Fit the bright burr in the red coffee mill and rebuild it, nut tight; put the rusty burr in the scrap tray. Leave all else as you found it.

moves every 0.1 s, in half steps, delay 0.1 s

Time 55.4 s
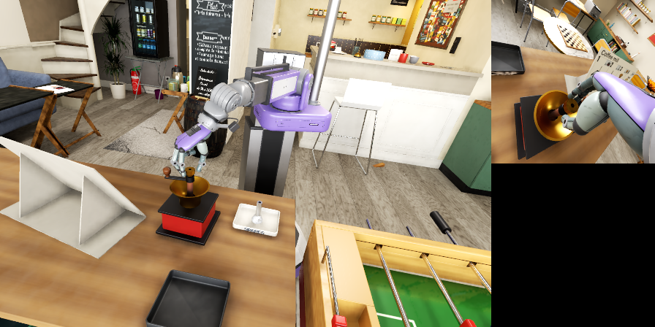C528 R470601421501600500406501466035t515523622i523572623m507572623r492530575l482532567e505551457

R499496498501616504500r500501503
R500498500503616501500
R500498500502616499500l500501502
R500498500502618499500
R500498500504616499500l500500501
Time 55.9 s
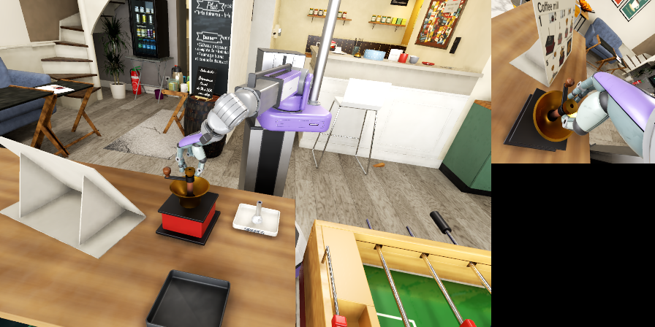C528 R469601421500600498421501562035t515523622i523573623m507573623r492531578l482532570e504551431

R501498502504592499500
R499498503504548499500
hold
R501498502
hold
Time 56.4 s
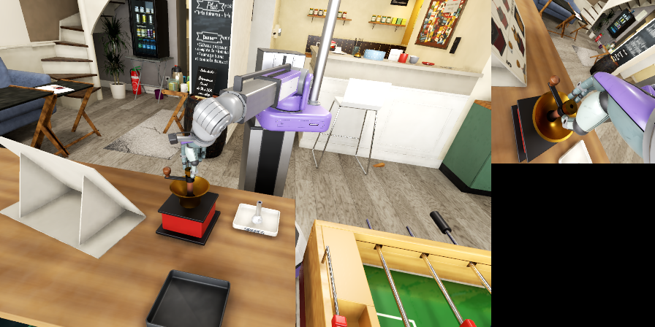C528 R469601421500600500453500588035t515523622i523573623m507573623r492531578l482532571e496551421

Rt500502500i500497500m500498500
Rt500505500i500494500m500495500
R501498502500498500500i500494500
R501498502500496500500t500504500i500494500m500495500
R501498502500494500500t500504500i500498500m500495500
R500498500500486500500t500501500i500497500m500499500
